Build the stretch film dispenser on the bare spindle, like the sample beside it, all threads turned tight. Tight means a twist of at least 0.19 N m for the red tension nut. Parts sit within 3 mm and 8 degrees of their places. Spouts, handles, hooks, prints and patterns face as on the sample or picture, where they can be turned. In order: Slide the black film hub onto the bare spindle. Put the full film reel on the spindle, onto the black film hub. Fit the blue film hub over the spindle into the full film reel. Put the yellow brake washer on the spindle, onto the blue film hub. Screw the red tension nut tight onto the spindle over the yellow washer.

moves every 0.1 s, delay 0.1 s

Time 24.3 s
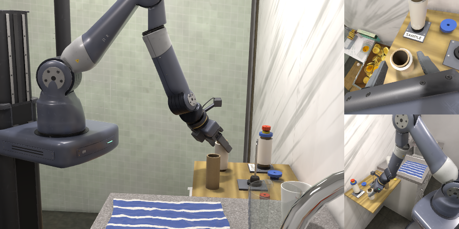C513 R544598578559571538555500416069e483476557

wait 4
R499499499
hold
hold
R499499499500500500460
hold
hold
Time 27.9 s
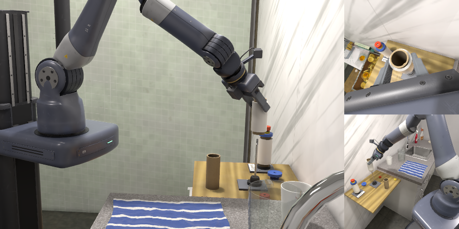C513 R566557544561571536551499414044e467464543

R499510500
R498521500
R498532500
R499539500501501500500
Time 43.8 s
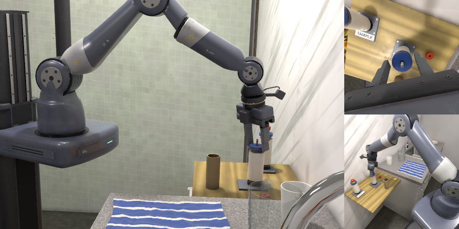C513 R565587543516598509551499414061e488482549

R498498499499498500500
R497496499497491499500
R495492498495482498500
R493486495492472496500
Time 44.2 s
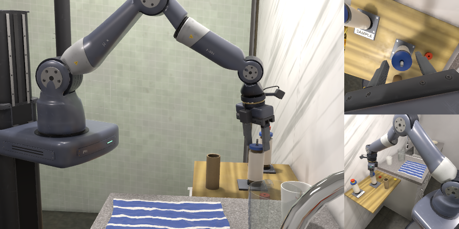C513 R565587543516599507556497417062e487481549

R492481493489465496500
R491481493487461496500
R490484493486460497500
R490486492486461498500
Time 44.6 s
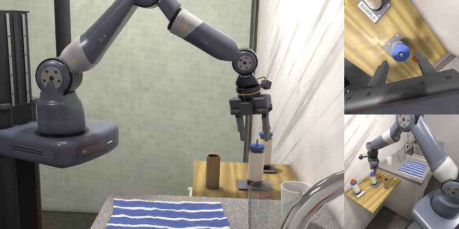C513 R562580541519598501588483455062e482475550

R491488492486461499500
R490490492485461500500
R489492491484461500500
R489494491484461501500
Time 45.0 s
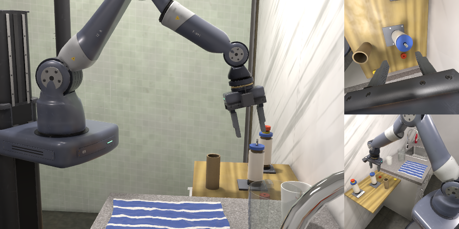C513 R558575537523597492596478516062e477470551

R489497491484462503500
R488499491484462504500
R488499491483462504500
R488501490483462504500
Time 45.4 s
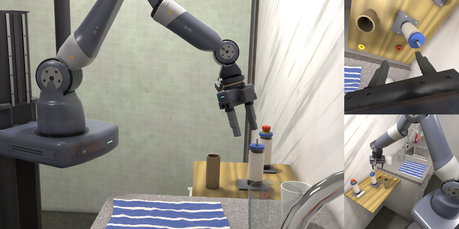C513 R554574534527595483570492571062e472466552

R488504490482462505500
R488506489481463506500
R487508490481463508500
R487509490481464509500
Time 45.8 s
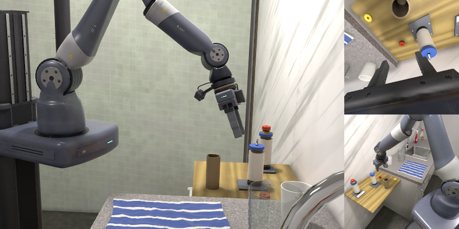C513 R549575529532591475521519596062e470464552

R487511489481465509500
R486513489480465509500
R486515489480465510500
R486516489480466511500
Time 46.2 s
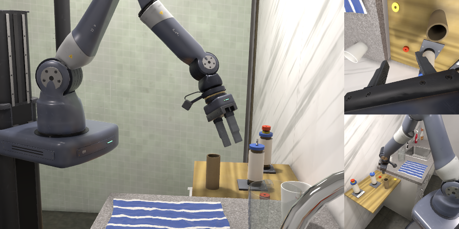C513 R544580525536587467466545582062e470464552

R486516488479467512500
R485517489478466513500
R485518489478466514500
R486517488478468514500
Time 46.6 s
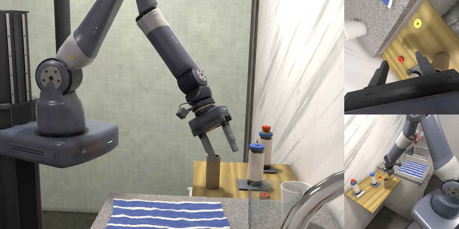C513 R538588520539582459424554537062e473467551

R486517488478469515500
R486517488477469516500
R486516489477469516500
R486516489478470516500
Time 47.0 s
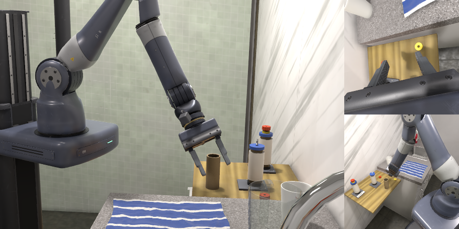C513 R532596515542577452409537479062e478472548

R487515490479473515500
R490511492484480512500
R494506495490488508500
R497503498495495504500
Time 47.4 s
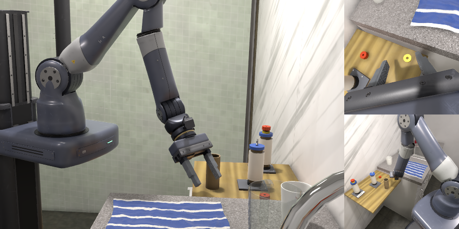C513 R527602511545571447421505439062e484478546

hold
R499499500
hold
R499501498500500499486
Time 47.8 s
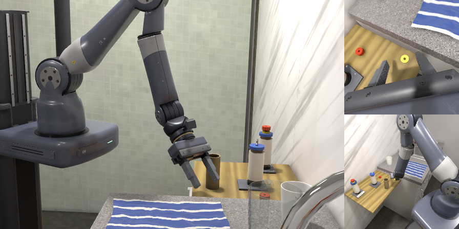C513 R526603510545571446424499436062e485479546

R501507496
R503514494
R504521492
R505522491
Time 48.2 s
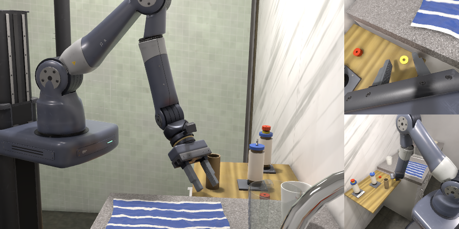C513 R527606509546570446424500436048e487482544

R504517493
R502511496
hold
hold
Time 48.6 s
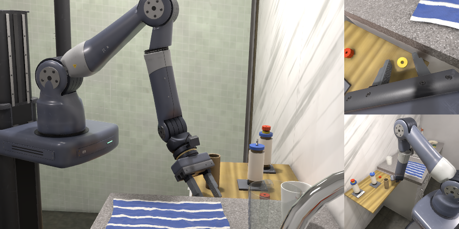C513 R529614506546570446424500436048e492489541

hold
R499499499
R499499499500500500466
hold
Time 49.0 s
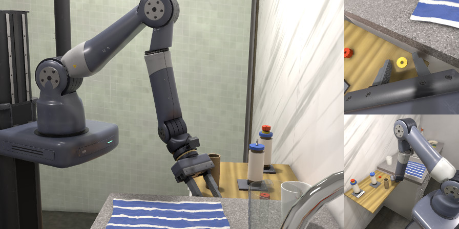C513 R529614506546570446424500436048e492490541

hold
hold
hold
hold
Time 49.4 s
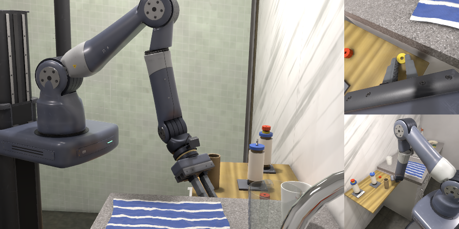C513 R529614506546570446424500436014e492490540

R499498500
R499492501
R499483503500499500500
R501472506501498500500
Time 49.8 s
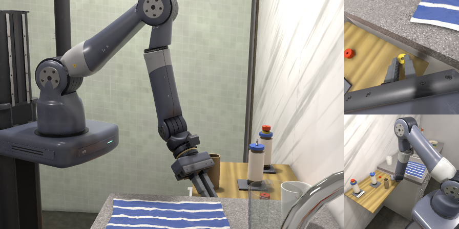C513 R529612506546570446424500435014e491488541

R506464511501498500500
R514460518500497500500
R521461524500497500500
R526463527500497500500
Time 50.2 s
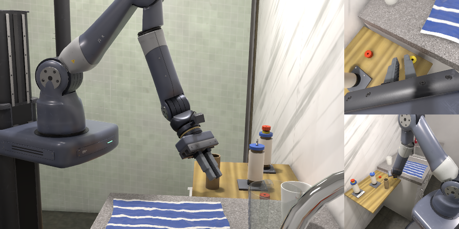C513 R533597512548571448426500432014e483476546

R528466528500497500500
R528466528500497500500
R526468527500497500500
R525470525500497499500
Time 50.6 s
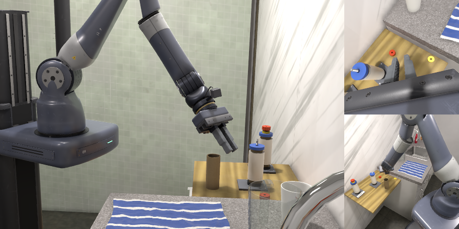C513 R546582524550571450429500429014e475468555

R519477520
R514483514500499500500
R507490507500499500500
R502495502
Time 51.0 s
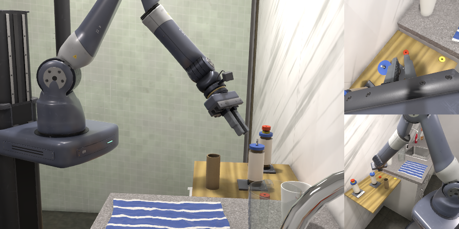C513 R553573533551571451431500428014e472465560

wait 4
R499500499
hold
hold
R495499503500501500534
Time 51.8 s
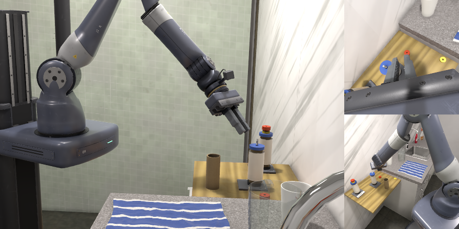C513 R554573533551571451431500427014e471465560

R488501506500502500500
R477506505500503500500
R469513499500505500500
R468521485500507500500
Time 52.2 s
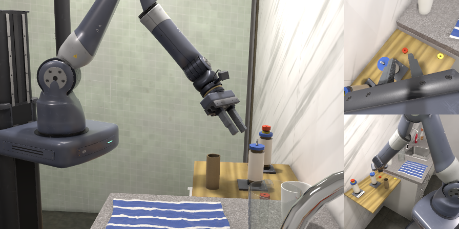C513 R549574535550571450429500429035e470464562

R471527471500507500500
R472530463500506500500
R473529462500506500500
R475529464501506500500
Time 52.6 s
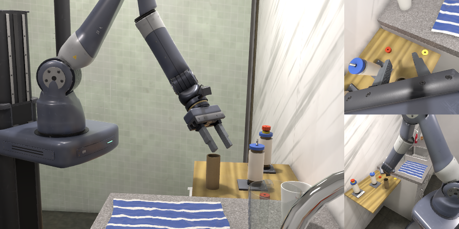C513 R536585524545570445423500437048e474467558

R478529467500506500500
R485528475500505500500
R494526483500504500500
R501527487500503500500
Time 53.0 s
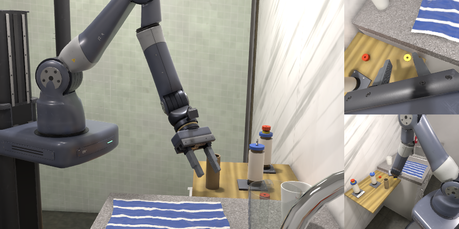C513 R527598510541571442418500443048e482475548

R504529488
R506526489
R505521491
R503515494500500500500
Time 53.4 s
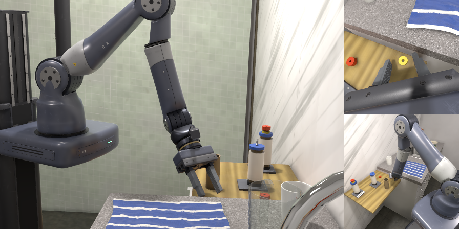C513 R529610505539571441416500445048e490486543

R501510496
hold
R500500499
hold
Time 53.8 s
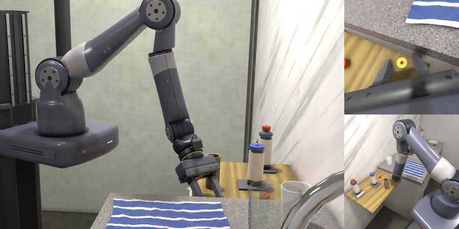C513 R530615503539571441416500445048e493491542

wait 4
R499499501
hold
hold
hold
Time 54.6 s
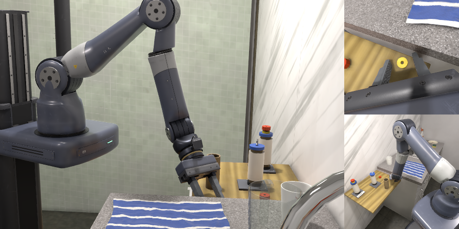C513 R530615503539571441416500445048e493491542

hold
R499500500
R499501500
R500502500
R500502500
R499502500
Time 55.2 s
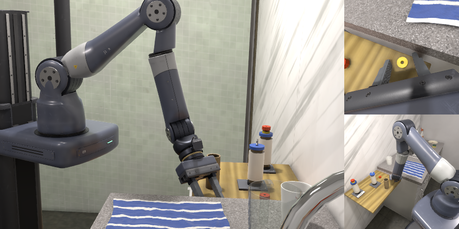C513 R531615503539571441416500445048e493491542

hold
R499499500
hold
hold
hold
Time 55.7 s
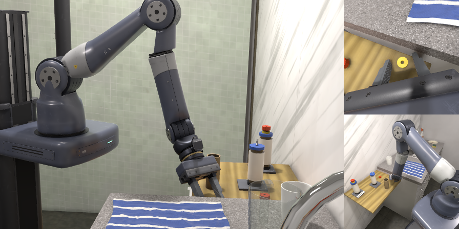C513 R531615503539571441416500445048e493491542

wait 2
R499500500500500500466
hold
R499499500
hold
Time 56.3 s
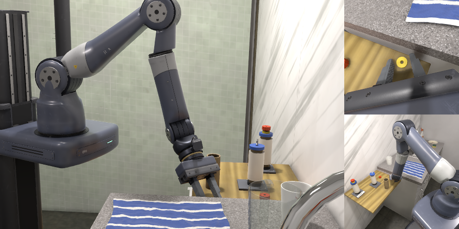C513 R530615503539571441416500445032e493491542

hold
hold
R498497500
R497492503
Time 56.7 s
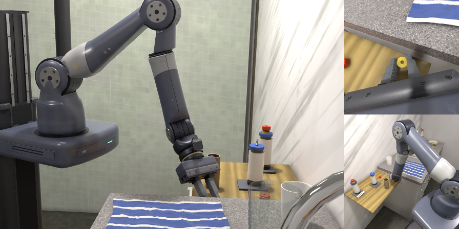C513 R530615503539571441416500445023e493491542

R495483507500498500500
R493470512500496500500
R496462516500495500500
R503457521500494500500
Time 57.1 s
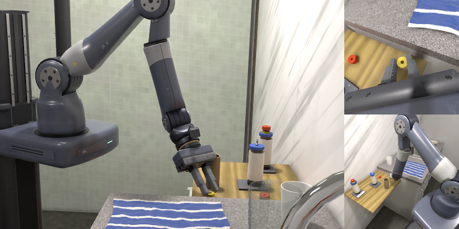C513 R528606507541571442418500442023e489484544

R513458525500494500500
R524463527500494500500
R532467528500494500500
R534467528500494499500
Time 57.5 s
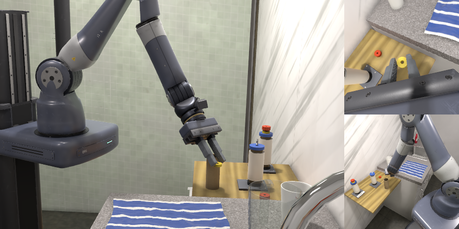C513 R536589518546571446424500435023e478471552

R533469526500494499500
R530472524500495500500
R524478519500496500500
R516484513500497500500
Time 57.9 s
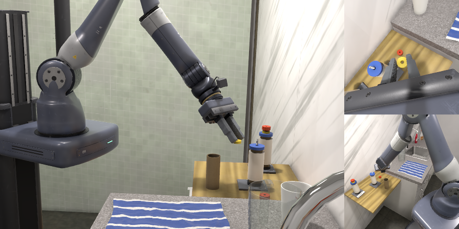C513 R550576530550571450429500429023e473466559

R508491507500498500500
R503496502
hold
hold
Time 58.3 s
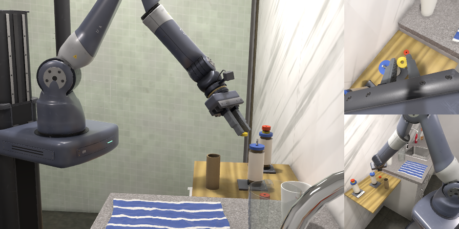C513 R553573533551571451431500428023e472465560

hold
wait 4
R502500502
R507500505
R514500510
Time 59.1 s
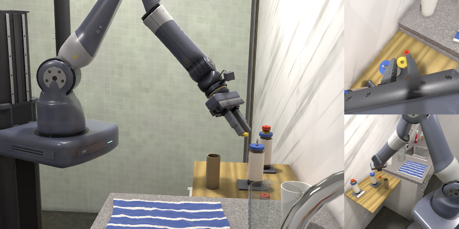C513 R554574533551571451431500428023e472466561

R519501515
R521502517
R519504515
R512506510
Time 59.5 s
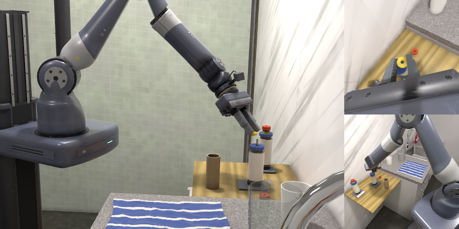C513 R563575539551571451431500428023e477469564

R505507504
R501504500
R499501499
hold
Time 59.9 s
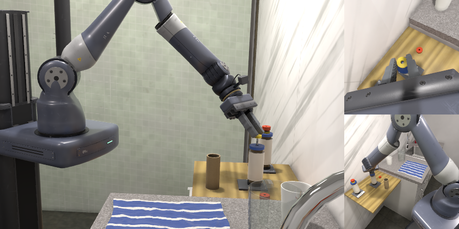C513 R565577541551571451431500428023e480473565

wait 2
R499501500
R499502500
R499503500
R499504499
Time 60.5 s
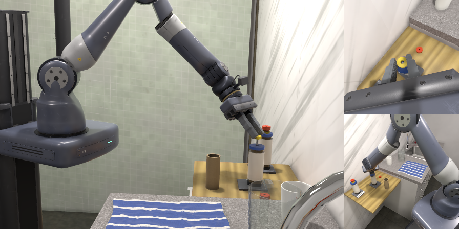C513 R565578541551571451431500428023e480473565

R499505499
R498505499
R498504500
R498504500
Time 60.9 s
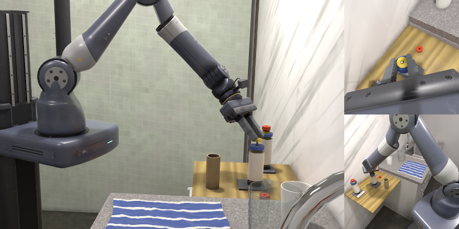C513 R565580541551571451431500428023e481474565

R498505499
R498505499
R498505499
R498504500
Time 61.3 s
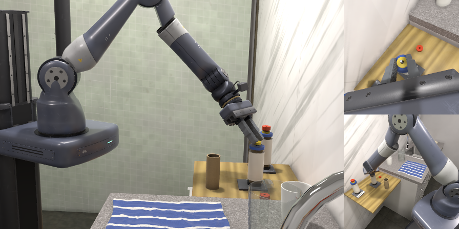C513 R565582541551571451431500428023e483475565

R498504499
R499497499
hold
hold
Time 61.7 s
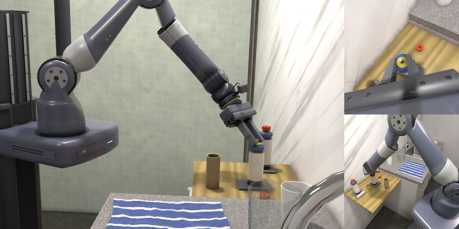C513 R566583541551571451431500428023e483476566

hold
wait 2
R498499500500500499528
hold
hold
